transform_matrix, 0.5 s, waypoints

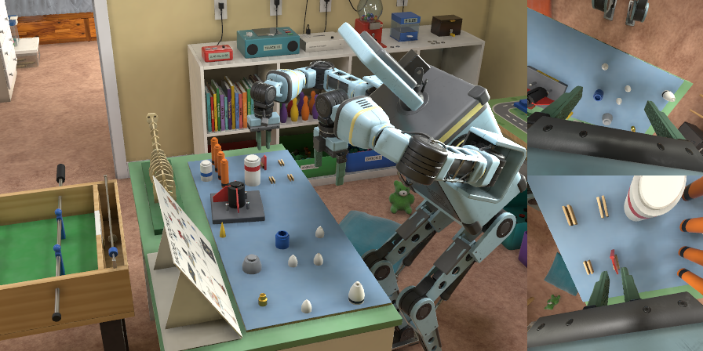R 412 -485 99, 0 0 -100, 99 -15 0, 22. L 455 45 261, 0 0 -100, 0 100 0, 110. Base. Camera 1271 1357 1096, -37 -79 -48, -91 42 0
right matrix: 0.154 0.988 -0.003 0.412 0.988 -0.154 0.001 -0.485 0.001 -0.003 -1.000 0.099; gripper: 0.022
left matrix: -1.000 0.000 0.000 0.455 0.000 1.000 -0.001 0.045 0.000 -0.001 -1.000 0.261; gripper: 0.110
base: 0.000 0.000 0.000

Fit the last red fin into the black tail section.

right matrix: 0.174 0.985 -0.001 0.410 0.985 -0.174 0.000 -0.487 0.000 -0.001 -1.000 0.040
